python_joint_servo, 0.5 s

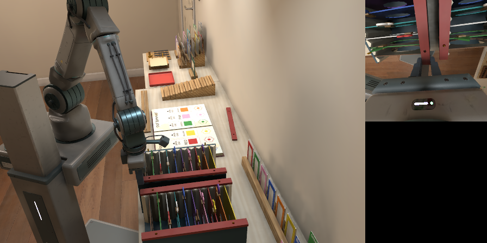R joints 96 27 -24 122 22 40 -72, -104 -366 153, 9 4 -99, -89 -44 -10, 21. Torso joints 589. Base. Camera -811 -805 847, 79 32 -52, 34 -94 -5
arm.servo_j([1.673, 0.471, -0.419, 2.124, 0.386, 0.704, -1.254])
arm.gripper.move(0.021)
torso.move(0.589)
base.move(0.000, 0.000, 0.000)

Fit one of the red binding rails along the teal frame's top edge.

arm.servo_j([1.682, 0.485, -0.410, 2.126, 0.397, 0.688, -1.265])
arm.gripper.move(0.000)
